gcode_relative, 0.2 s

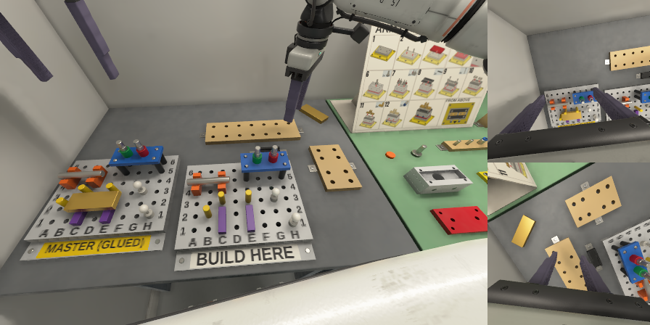R 538 -243 950, 0 1 -100, -74 68 1, 58. L 570 233 1088, 0 0 -100, -14 -99 0, 121. Base. Head -12 51. Camera 144 -16 1254, 61 -13 -78, -21 -98 0

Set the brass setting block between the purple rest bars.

T1 G91 G1 X23.7 Y-38.6 Z-9.6 A-0.3 B-0.3 C-5.0 S58.1
